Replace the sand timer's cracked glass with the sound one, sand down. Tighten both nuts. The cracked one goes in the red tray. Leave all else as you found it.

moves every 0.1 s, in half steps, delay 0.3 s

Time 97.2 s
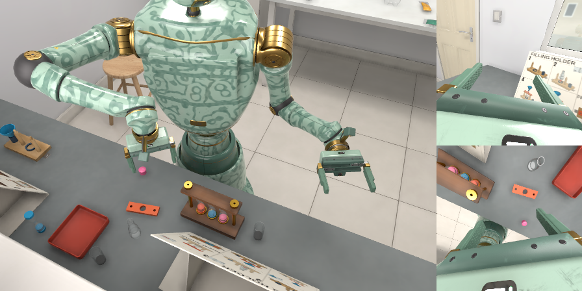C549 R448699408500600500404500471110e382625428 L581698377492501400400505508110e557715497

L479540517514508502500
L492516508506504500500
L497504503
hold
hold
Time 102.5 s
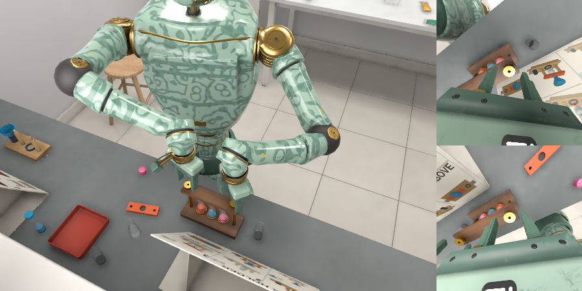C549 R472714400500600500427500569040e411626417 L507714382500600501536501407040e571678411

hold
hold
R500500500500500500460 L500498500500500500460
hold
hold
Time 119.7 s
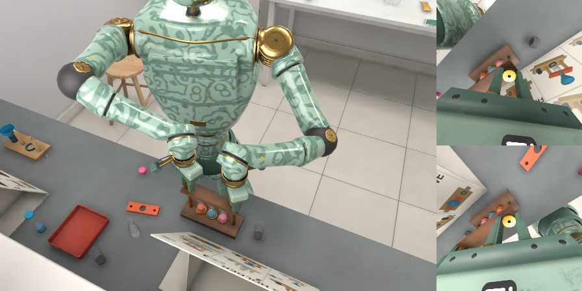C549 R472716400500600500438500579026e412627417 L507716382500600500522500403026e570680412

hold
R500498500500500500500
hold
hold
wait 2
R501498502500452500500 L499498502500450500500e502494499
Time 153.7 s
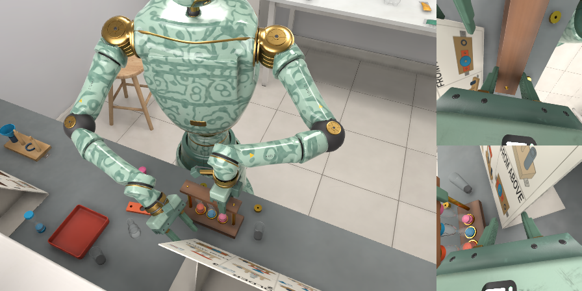C549 R473732364558573464447500415050e390681433 L501718385500600500544500590043e571667406

R470454525504498507500 L543460487
R482452536511496520500 L572472478
R498456547518494532500 L593488471
R507456552522494539500 L602496468
R508454554524494542500 L604496468
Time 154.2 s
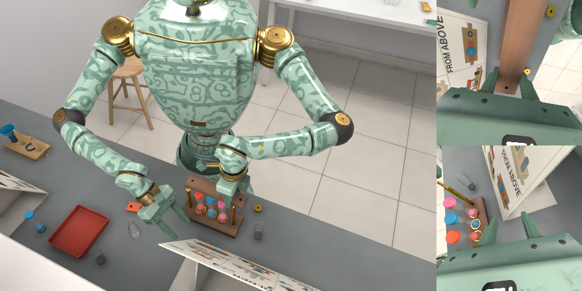C549 R467722370554578468448500414050e383674433 L510710382500600500544500590043e578660407

R512456555524492542500 L598496469501500498500
R519458553524492542500 L586496472
R541470548522494541500 L568496479
R563482542519496538500 L545496485
R576496533513498528500 L522498494
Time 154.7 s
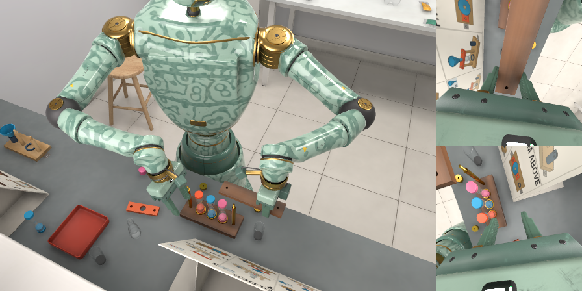C549 R470711383524596488453500412050e393655422 L535709374500600500544500590043e593658418

R575504522509500519500
R558508516505500512500
R539506511502500507500
R519502505501500502500
hold
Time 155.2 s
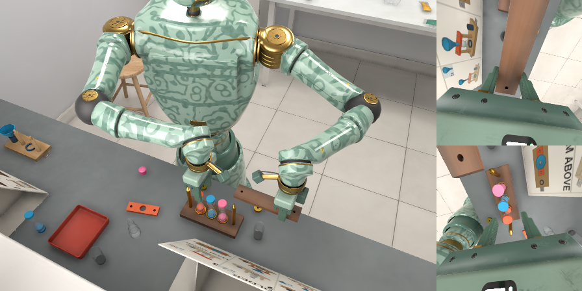C549 R488711391500600499455500411050e420647415 L542709371500600500544500590043e595658420

hold
hold
hold
R498516499500498500500
R498532499500496500490
R498546499500496500500
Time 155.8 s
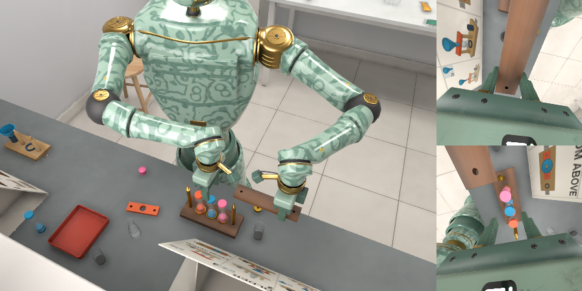C549 R489711391500600500455500411050e423647415 L542709372500600500544500590043e595658420

R498552499
R499546502
R499534502
R499518502
R500506500
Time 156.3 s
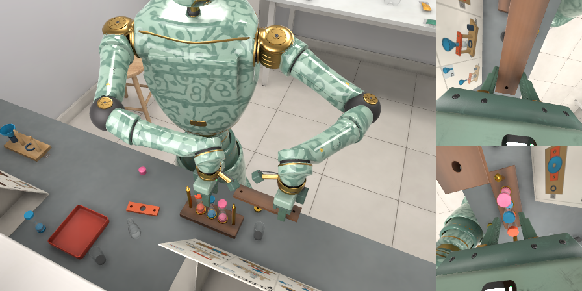C549 R489723391500600500457500410040e424654416 L541709372500600500544500590043e595658420

hold
hold
R499500502500500500483
hold
hold
hold
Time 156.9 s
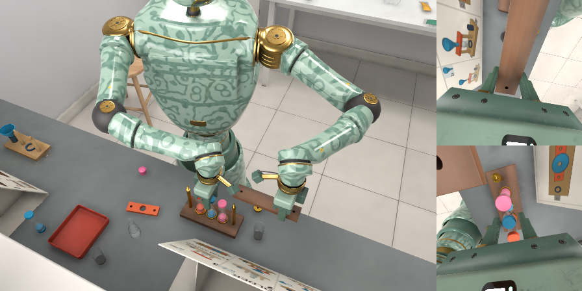C549 R489725391500600500457500410026e424656416 L541709372500600500544500590043e595658420

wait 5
R498500499
hold
hold
R499500502
R499496502
R499484502
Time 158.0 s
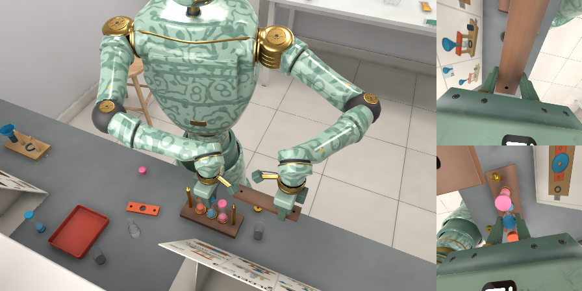C549 R489725391500600500457500410026e424656416 L542709372500600500544500590043e595658420

R500468506
R508466533
R508472560
R479484571
R440494569
R414500557
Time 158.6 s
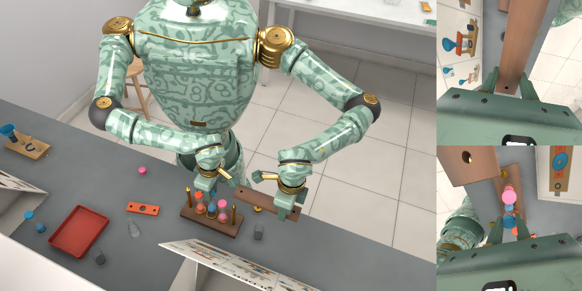C549 R490719397500600500457500410026e422651416 L542709372500600500544500590043e595658420

R402500546502506501500
R397500522502522501500
R392500500502540501500
R391500481500554500500
R391500473500562500500
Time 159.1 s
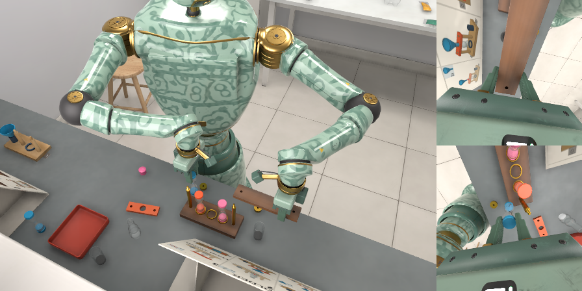C549 R469718410501600500451500413026e399648418 L542709372500600500544500590043e595658420

R392500469502564501500
R394498469502564501500
R396498470499562502500
R396498470499562502500
R394500469500564500500
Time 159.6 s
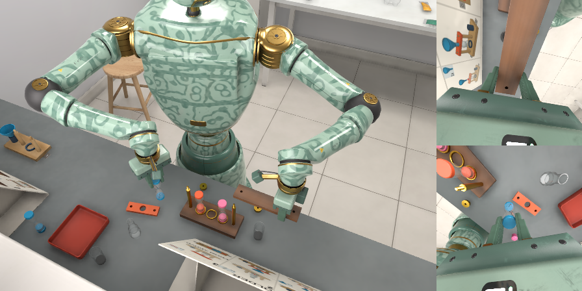C549 R441718403501600500413501451026e377644429 L541709372500600500544500590043e595658420

R396500470500562500500
R396498470499562502500
R396496470499564502500
R398498470500562500500
R396500470500562500500
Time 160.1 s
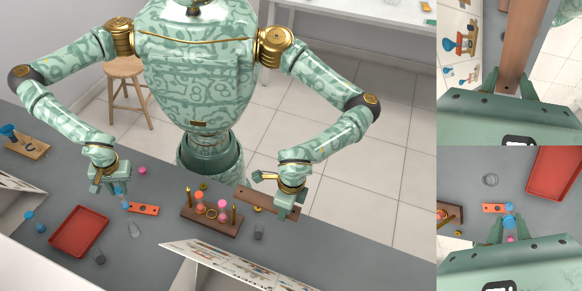C549 R413718395500600500400500507026e363642441 L541709372500600500544500590043e595658420

R400502471499560502500
R413504476498554501500
R442512484498536501500
R473520493500516500500
R492516498500504500500
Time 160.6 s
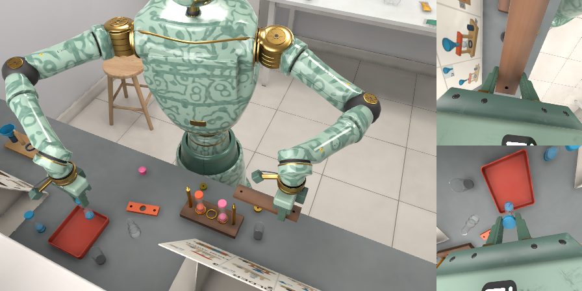C549 R386719387500600500421500562026e357642449 L541709372500600500544500590043e595658420

R498506499
hold
hold
hold
hold
R502498501
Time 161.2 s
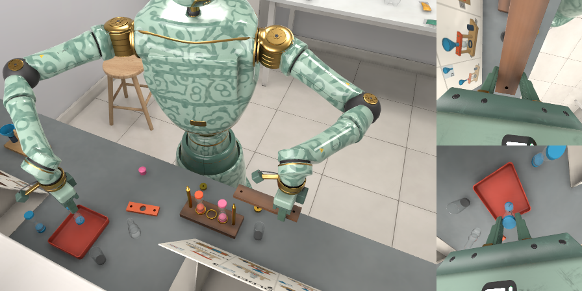C549 R384722386500600500424500565026e357644449 L541709372500600500544500590043e595658420

hold
R502498501
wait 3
R499512502
R499526502
R500530500
R500524500
R502520501
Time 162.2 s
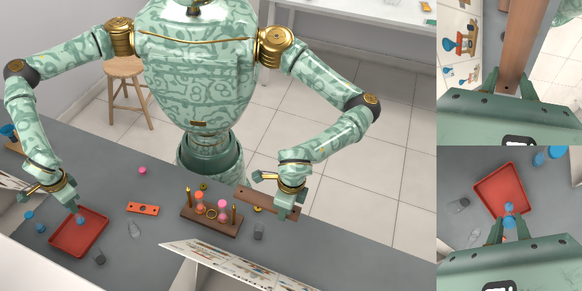C549 R384725386500600500424500565026e357645448 L541709372500600500544500590043e595658420

R502514501
R499508502
hold
hold
hold
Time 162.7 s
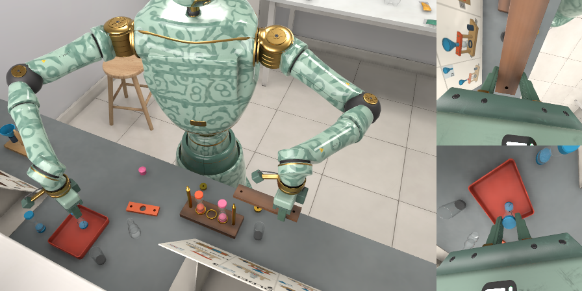C549 R384730386500600500424500565026e358648447 L541709372500600500544500590043e595658420

hold
R500500500500500500520
hold
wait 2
R499496502
R499480502
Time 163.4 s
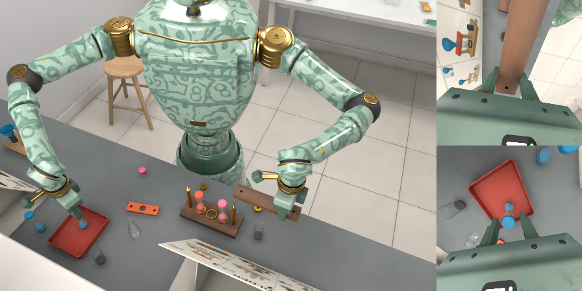C549 R384730386500600500424500565046e358648447 L541709372500600500544500590043e595658420

R499460502
R489436501
R475418499500498500500
R449420498500482500500
R427438501500464500509
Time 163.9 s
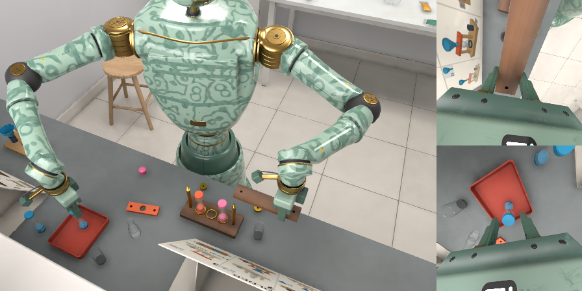C549 R384724386500600500424500564046e357644449 L541709372500600500544500590043e595658420

R407466500502448501500
R399492499502440501500
R405518499500448500500
R418534498499464502500
R442536499499482502500
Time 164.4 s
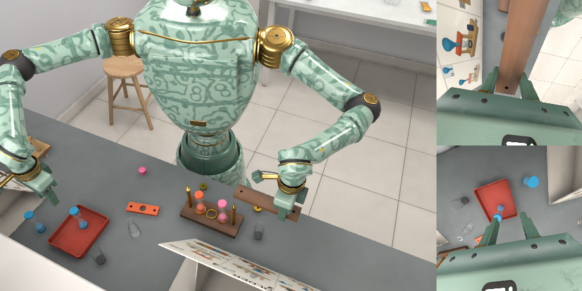C549 R366709386500600500408500539046e353642455 L541709372500600500544500590043e595658420

R467528499
R485516500
R496506501
hold
hold
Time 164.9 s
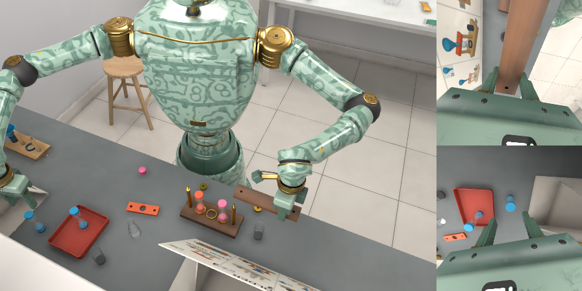C549 R350717385500600500402500518055e353646455 L541709372500600500544500590043e595658420

R499514498
R498532493
R498548491e511516482
R498556493500500500485
R499548496
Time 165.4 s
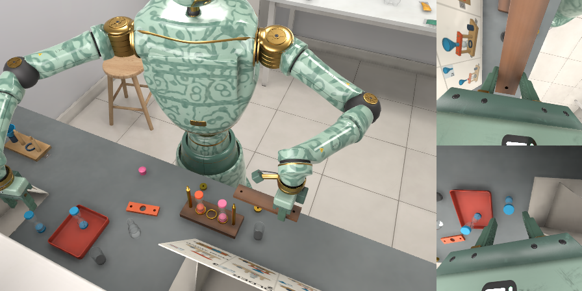C549 R349720385500600500402500518055e354648454 L541709372500600500544500590043e595658420

R500534500
R499516502
R499506502
hold
R500500500
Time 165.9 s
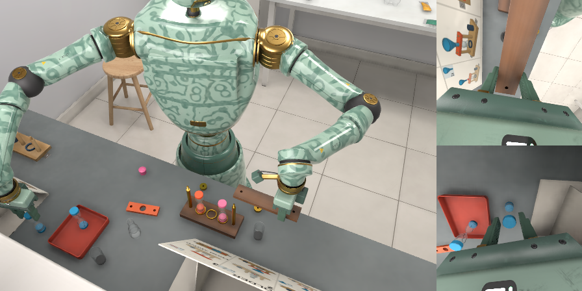C549 R349731384500600500402500518040e356653451 L541709372500600500544500590043e595658420

R500500500500500500483
hold
hold
hold
hold
hold
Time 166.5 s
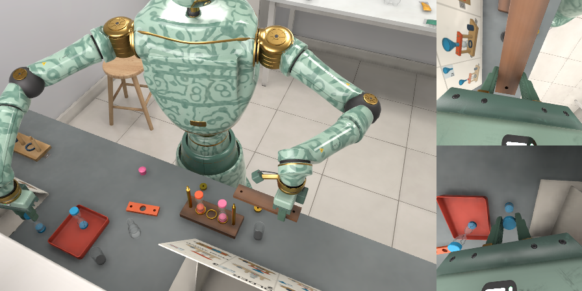C549 R349731384500600500402500518026e356653451 L541709372500600500544500590043e595658420

R501480502
R501456502
R499428502
R499408502
R500394500500498500500
R505394504500496500500
R533414515500480500500e490456520
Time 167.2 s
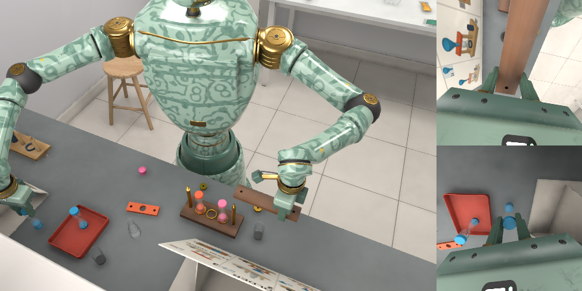C549 R349718384500600500402500518026e354647454 L541709372500600500544500590043e595658420

R564440530502460501500e487468525 Le499506502
R587468538502444501500
R597490541502436499500
R602498542502434499500
R602500544502434499500
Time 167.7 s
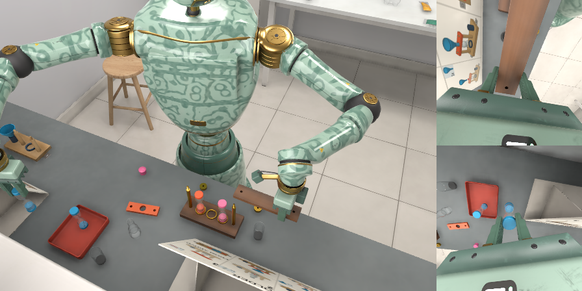C549 R358699388499600499400499498026e351639460 L542709372500600500544500590043e595659420

R604500545502432499500
R604500545502432499500
R604500545500434500500
R606500543500434500500
R608500538502444499500
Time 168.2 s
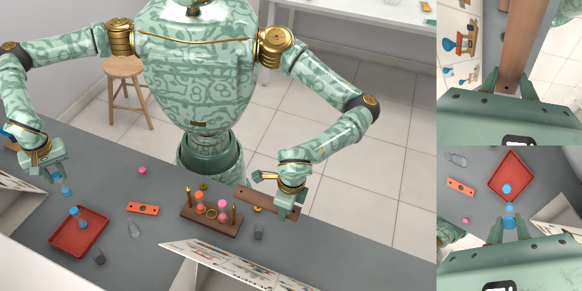C549 R385698398500600500419499442026e350639461 L541709372500600500544500590043e595659420

R608500529502458499500
R610500522501476498500
R610498513501490498500
R613498510
R613500510500500500500
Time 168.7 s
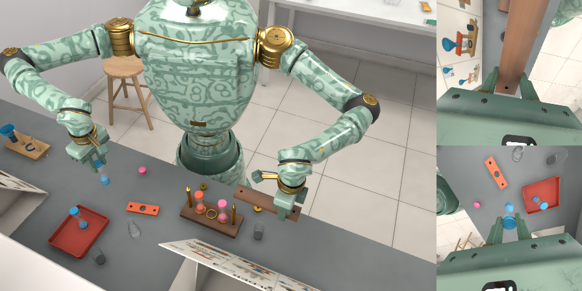C549 R412699408499600500455499411026e357639449 L541709372500600500544500590043e595659420

R611500510
R613500510
R611498510
R611498510
R611498505
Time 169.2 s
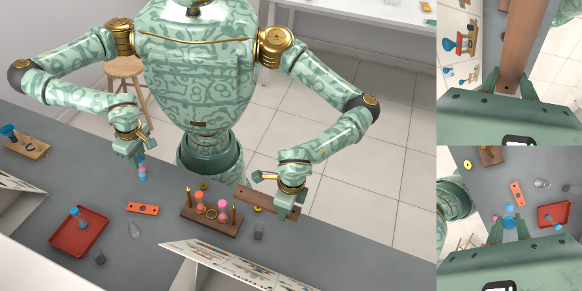C549 R442698410499600500457500410026e377635429 L541709372500600500544500590043e595659420

R612500499
R608500484
R605500466
R595502455
R582508452
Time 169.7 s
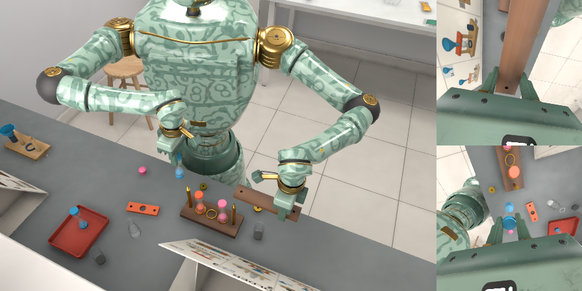C549 R471699411499600501457500410026e404632418 L541709372500600500544500590043e595659420

R548522447
R515536444
R496548447
R489552456
R493556473
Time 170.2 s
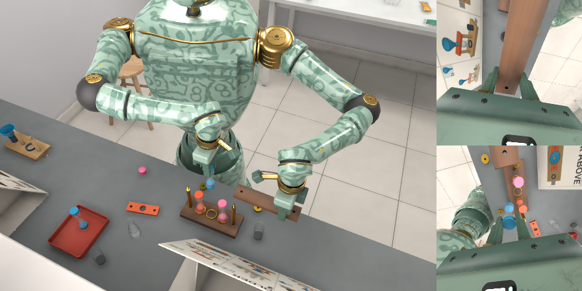C549 R490702398499600501457500410026e422638415 L542709372500600500544500590043e595659420

R495560488
R497554497
R498540499
R500522500
hold
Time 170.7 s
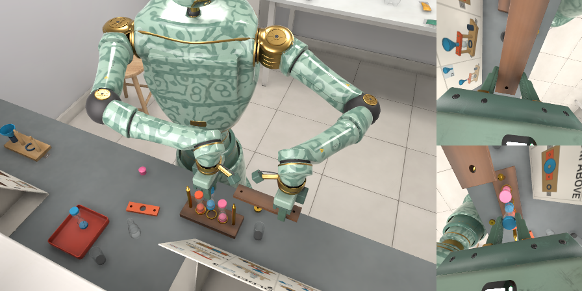C549 R489717391500600501457500410026e423649415 L542709372500600500544500590043e595659420

hold
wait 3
R498498501
hold
hold
hold
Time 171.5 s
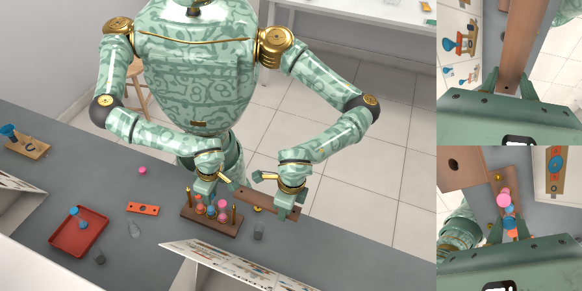C549 R489721391500600500457500410026e423651415 L542709372500600500544500590043e595659420

R499506502
R499514502
R499516502
R502514501
R502512501
R499510502
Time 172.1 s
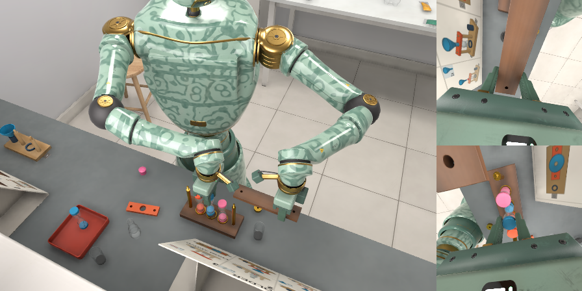C549 R489723391500600500457500410026e424652416 L541709372500600500544500590043e595659420

R498506501
hold
hold
R499498502498500499516
hold
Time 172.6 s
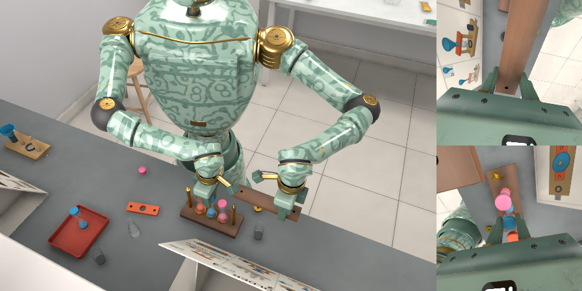C549 R489726391500600500457500410026e424654416 L541709372500600500544500590043e595659420

hold
R500500500
R500498500
R500484500
R499466502
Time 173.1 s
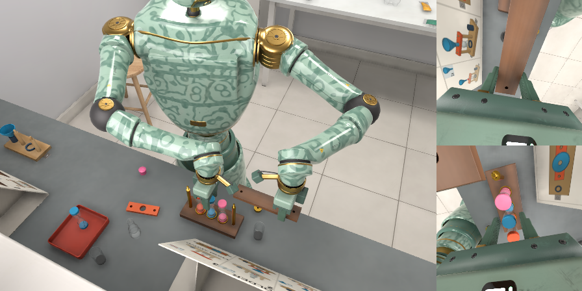C549 R489726391500600500457500410042e423654416 L541709372500600500544500590043e595659420

R499444504
R494432509
R469442523
R441462542502500501500 L498498501
R423482554 L481500507
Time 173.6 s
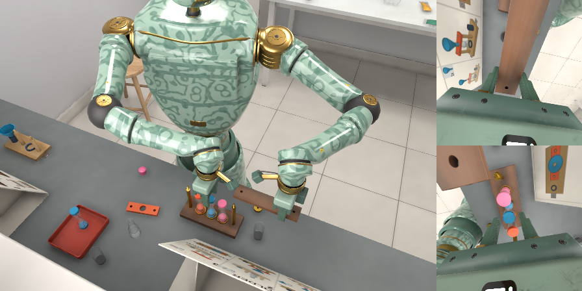C549 R489717391500600499457500410042e422647415 L542709372500600500544500590043e595659420

R418494558 L461502514
R418498558 L434506523
R418498558 L411508530
R423498556e424496527 L397510534
R431498549e434500528 L395508536
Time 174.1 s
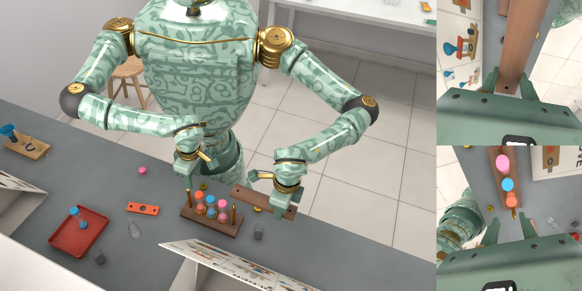C549 R472710403501600499457500410042e401641418 L536709373501600500544500590043e592660417

R448498538 L399508535
R466500526 L406508532
R484500514 L429506524
R495500505 L452504516499500502500
L477502508
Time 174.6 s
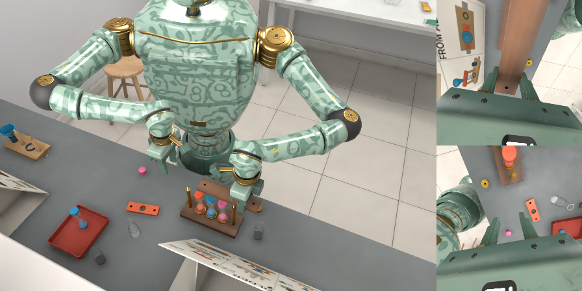C549 R455709415501600499457500410042e385640424 L510712382501600500544499590043e575662406

hold
L499498502
hold
L501500502
L501508502500498500500
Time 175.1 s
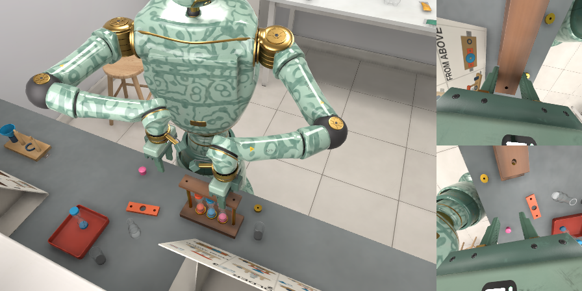C549 R454709416500600500457500410042e384640424 L501713385500600500544500590043e571663404

L499516502500496500500
L500520500
L500518500
L499518502499500502500
L499518502
L500516500
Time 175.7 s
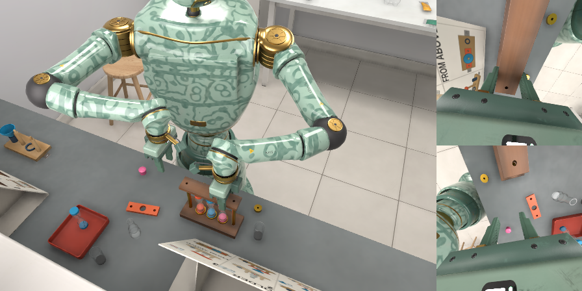C549 R454709416500600500457500410042e384640424 L501717385500600500542500591043e570665405

L500516500
hold
hold
L499502502500500500519
hold
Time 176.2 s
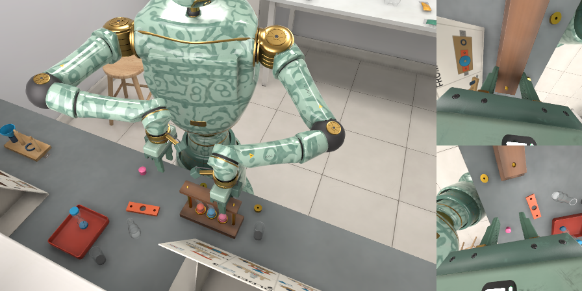C549 R454709416500600500457500410042e384640424 L501721385500600500542500591043e570668406

hold
hold
R503500503 L500496500
R515500504500488500500 L500484500
R531502508499476502500 L502470501500498500500
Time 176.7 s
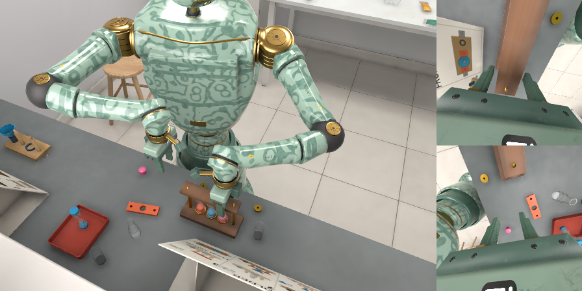C549 R454709416500600500457500410042e384640424 L501722385500600500542500591062e570668406

R547504511499464502500 L511454505500492500500
R555506513500456500500 L524448513500482500500
R558506514500454500500 L548466523500460500500
R558506514500454500500 L572490534500440500500e570482533
R558510514500454500500 L584504542500432500500e581490547
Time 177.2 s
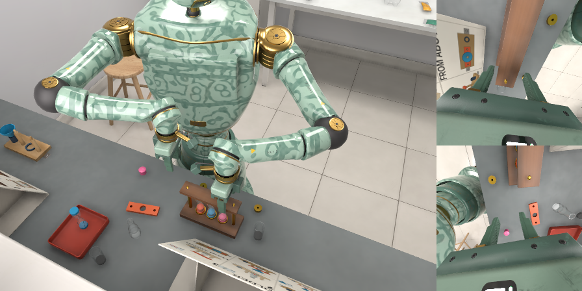C549 R463710418500600500480500402042e393642420 L503713386500600500536500593062e573662405

R556516513500458500500 L582512541500432500500
R549528511501460498500 L573532536502440501500
R543544510501466498504 L560554531502452501484
R528568505500478500500 L536576518501470498500
R514584502498488499500e516574511 L515586506501488498500
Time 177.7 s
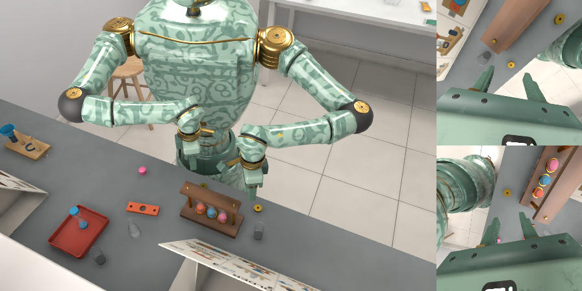C549 R477714421500600500520500402042e407648416 L523715395499600499481501598062e592659417

R504590501e504578516 L501584502
R499584502e501568519 L499572502
R499564502 L499552502
R500540500 L499534502
R498520499 L499518502
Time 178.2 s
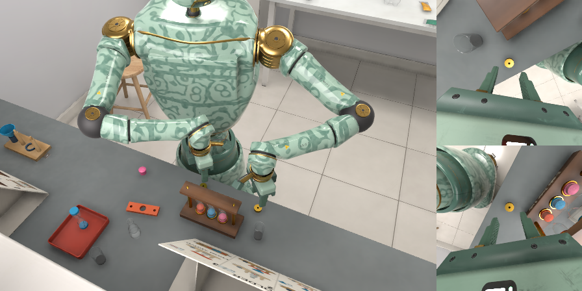C549 R482735422500600500532500405046e412666419 L527736398500600500468500595046e594668423

hold
hold
hold
R500510500 L500510500
R500522500 L500522500
R499532502 L500532500
